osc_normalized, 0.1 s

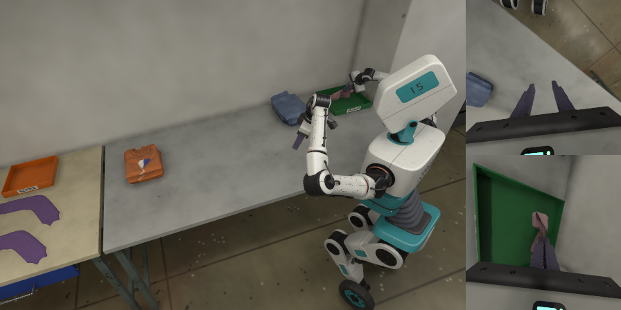R 616 -556 901, 61 -29 -74, 66 -32 68, 3. L 381 281 1101, 34 -3 -94, -31 94 -14, 45. Base. Camera -181 1113 1936, 57 -47 -67, -68 -73 -8

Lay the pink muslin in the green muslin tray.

[-0.008, 0.003, -0.005, 0.000, 0.000, 0.000, 1.00, 0.000, 0.000, 0.000, 0.000, 0.000, 0.000, 0.30, 0.000, 0.000, 0.000]
